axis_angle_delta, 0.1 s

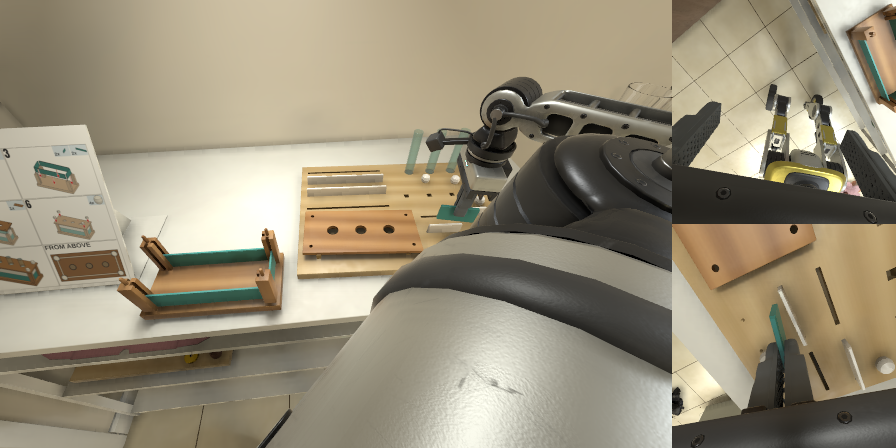R 150 -509 958, 0 -1 -100, 53 -85 1, 4. L 365 171 1254, 0 0 -100, 0 -100 0, 110. Base. Head -49 48. Camera 91 -59 1333, 44 -51 -74, -76 -65 0

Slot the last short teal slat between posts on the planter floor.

right position: 3.8 5.2 0.9; rotation: 0.04 -0.05 -1.00 8.6; gripper: 0.0
left position: 0.0 0.0 0.0
